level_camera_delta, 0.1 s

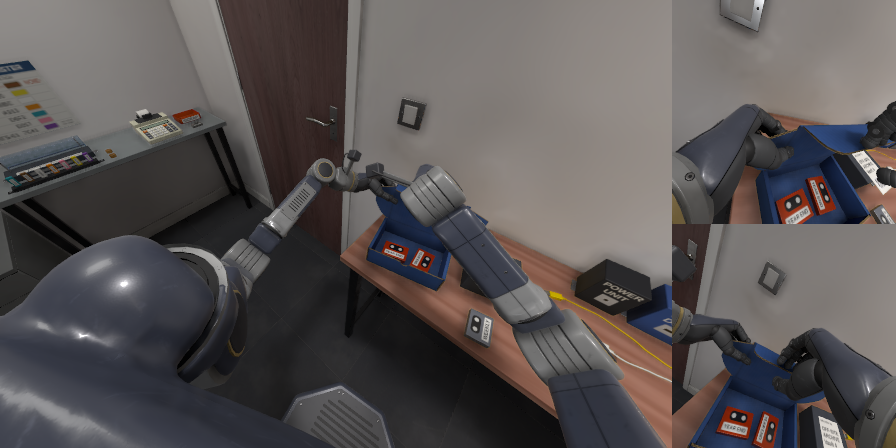R 194 365 423, 6 93 37, 49 -35 80, 20, tips 15 29 124, 21 64 125, 4 65 126, -13 65 121, -27 67 109. L 178 448 512, 74 50 -44, -52 1 -86, 0, tips 16 -39 124, 22 -53 126, 5 -53 125, -12 -52 122, -27 -50 109. Base. Camera 600, 0 74 67, 100 0 0

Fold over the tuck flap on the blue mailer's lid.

R536488472498497512498t500502500i500499500m500497500r500499501l500498500 L501500499500500500502t500502500i500497500m500497500r500497500l500498500 B500500500
